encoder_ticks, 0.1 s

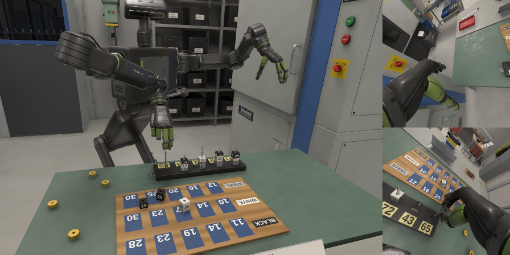R joints 109 40 -121 135 55 -89 129, 398 -181 133, 1 0 -100, 86 -50 1, 19, tips 15 29 124, 24 63 125, 7 63 125, -10 43 56, -22 41 51. L joints 92 65 -62 104 76 -89 35, 501 329 336, 0 0 -100, -100 0 0, 96, tips 15 12 123, 21 -106 124, 4 -106 125, -13 -107 122, -28 -104 102. Torso joints 355. Base. Camera 994 -674 480, -65 68 -34, 71 70 3
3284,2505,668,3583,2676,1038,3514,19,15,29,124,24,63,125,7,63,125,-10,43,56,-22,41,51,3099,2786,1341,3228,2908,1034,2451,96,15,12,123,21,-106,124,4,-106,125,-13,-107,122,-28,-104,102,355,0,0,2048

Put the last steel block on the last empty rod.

3276,2505,662,3581,2664,1043,3512,4,16,46,119,23,55,123,6,54,122,-10,42,56,-21,41,51,3098,2785,1341,3228,2908,1034,2451,96,15,12,123,21,-106,124,4,-106,125,-13,-107,122,-28,-104,102,355,0,0,2048
